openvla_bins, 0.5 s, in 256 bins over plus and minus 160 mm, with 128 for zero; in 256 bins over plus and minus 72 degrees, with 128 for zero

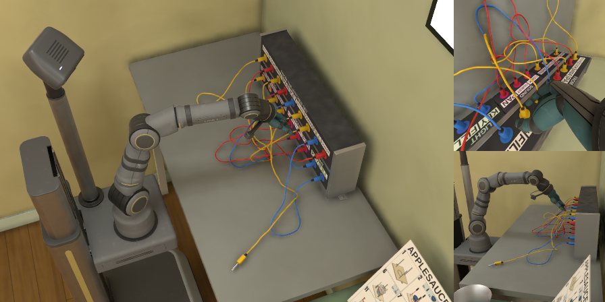R 195 -70 1855, 78 53 33, -7 -45 89, 18, tips 12 18 105, 13 61 105, 5 36 62. Base. Camera 1580, -2 -64 -77

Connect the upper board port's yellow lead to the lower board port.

110 168 108 136 155 160 58 128 128 128 128 128 128 128 128 128 128 128 128
